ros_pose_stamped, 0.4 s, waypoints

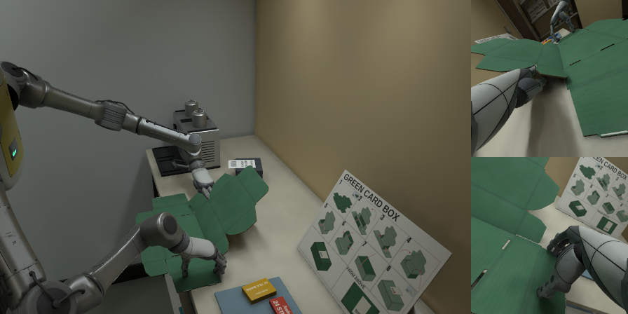R 577 -219 838, 3 15 -99, 99 -12 1, 77, tips 10 -3 133, 25 95 136, 6 86 133, -11 92 130. L 681 181 797, -3 -23 -97, -23 95 -22, 40, tips 30 -105 101, 29 -155 105, 5 -166 110, -19 -156 105. Base. Camera 376 -1119 1651, 29 85 -43, 95 -32 -1
right_pose: {position: {x: 0.5767, y: -0.2187, z: 0.8377}, orientation: {x: -0.746, y: -0.661, z: -0.063, w: 0.047}}
right_gripper: {position: 0.0773}
right_thumb: {thumb_x: 0.0099, thumb_y: -0.0031, thumb_z: 0.1333}
right_index: {index_x: 0.0248, index_y: 0.0948, index_z: 0.1356}
right_middle: {middle_x: 0.0062, middle_y: 0.0860, middle_z: 0.1329}
right_ring: {ring_x: -0.0113, ring_y: 0.0923, ring_z: 0.1304}
left_pose: {position: {x: 0.6806, y: 0.1812, z: 0.7966}, orientation: {x: 0.114, y: -0.987, z: 0.113, w: 0.029}}
left_gripper: {position: 0.0395}
left_thumb: {thumb_x: 0.0304, thumb_y: -0.1045, thumb_z: 0.1013}
left_index: {index_x: 0.0287, index_y: -0.1546, index_z: 0.1046}
left_middle: {middle_x: 0.0046, middle_y: -0.1659, middle_z: 0.1103}
left_ring: {ring_x: -0.0193, ring_y: -0.1562, ring_z: 0.1052}
base: {forward: 0.0000, left: 0.0000, turn_left: 0.000}

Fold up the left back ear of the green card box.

right_pose: {position: {x: 0.5840, y: -0.2186, z: 0.8200}, orientation: {x: -0.750, y: -0.656, z: -0.072, w: 0.048}}
right_gripper: {position: 0.0596}
right_thumb: {thumb_x: 0.0117, thumb_y: 0.0228, thumb_z: 0.1332}
right_index: {index_x: 0.0247, index_y: 0.0865, index_z: 0.1356}
right_middle: {middle_x: 0.0064, middle_y: 0.0923, middle_z: 0.1348}
right_ring: {ring_x: -0.0112, ring_y: 0.0968, ring_z: 0.1310}
left_pose: {position: {x: 0.6821, y: 0.1808, z: 0.7953}, orientation: {x: 0.114, y: -0.987, z: 0.112, w: 0.030}}
left_gripper: {position: 0.0391}
left_thumb: {thumb_x: 0.0306, thumb_y: -0.1047, thumb_z: 0.1012}
left_index: {index_x: 0.0288, index_y: -0.1546, index_z: 0.1046}
left_ring: {ring_x: -0.0185, ring_y: -0.1561, ring_z: 0.1061}
